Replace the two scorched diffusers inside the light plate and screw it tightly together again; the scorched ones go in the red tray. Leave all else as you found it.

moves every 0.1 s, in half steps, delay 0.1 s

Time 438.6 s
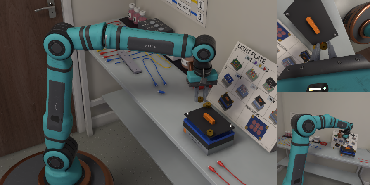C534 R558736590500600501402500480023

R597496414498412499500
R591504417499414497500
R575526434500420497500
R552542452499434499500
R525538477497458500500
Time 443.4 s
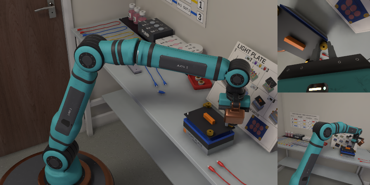C534 R584748568500600500596500472023

R498498501500624500500
R498498501500626500500
R497498500500626500500
R497498501500626500500
R497498501500604500500
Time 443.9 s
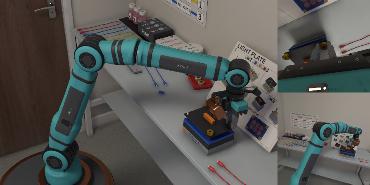C534 R584749568500600500527500404023

R498498502500562500500
hold
hold
hold
R498498500500486500510
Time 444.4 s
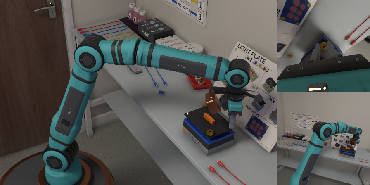C534 R584749568500600500490500400023

R498498500500468500500
R498496500500432500500
R496496502500400500500
R496496502500380500500
R498498501500374500500
